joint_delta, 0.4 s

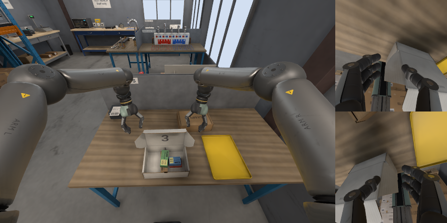R joints 106 13 -133 59 -71 53 -119, 597 -170 218, -33 17 -93, -33 -94 -5, 49, tips 0 -34 145, 23 32 147, 0 32 147, -23 33 147. L joints 106 15 -131 61 -72 50 -119, 594 176 219, -32 -16 -94, 33 -94 5, 48, tips 0 33 145, 23 -32 146, 0 -32 146, -23 -32 147. Torso joints 809. Base. Camera 142 -2 743, 75 -2 -67, -3 -100 0

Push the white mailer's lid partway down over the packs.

R500506503507501495502501t500500500i500500500m500500500r500500500 L501504504507500496503501t500500500i500499500m500500500r500499500 B500500500
